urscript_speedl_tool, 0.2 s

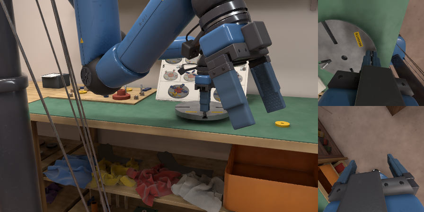R 141 113 393, 33 89 -31, -68 0 -73, 94. L 164 280 1012, 0 100 0, -46 0 -89, 8. Base. Camera 337, 0 26 97, 100 1 0

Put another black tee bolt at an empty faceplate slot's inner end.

speedl(in_tool([0.000, 0.000, 0.000, 0.00, 0.00, 0.00]), a=5) # right
rq_move(0) # right
speedl(in_tool([-0.016, -0.039, 0.003, 0.00, 0.00, 0.00]), a=5) # left
rq_move(254) # left
set_base([0.000, 0.000, 0.00])
